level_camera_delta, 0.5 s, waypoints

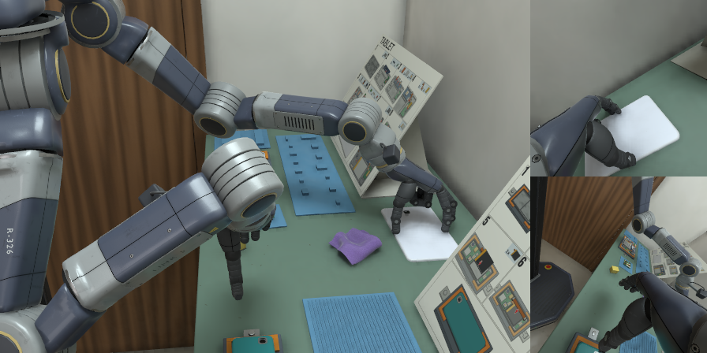R -52 444 628, -1 100 9, -5 -9 100, 96, tips 15 -12 123, 21 106 124, 4 106 125, -13 107 122, -28 104 102. L 281 541 869, 2 99 -16, -100 1 -8, 81, tips 15 0 125, 23 -91 126, 6 -100 125, -10 -40 62, -21 -40 56. Base. Camera 559, -1 44 90, 100 3 0

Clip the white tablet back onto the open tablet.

R501500500t500500500i500500500m500500500r500500500 L483447503500501500484t500486501i501501500m500510500r500499495l500499497 B500500500
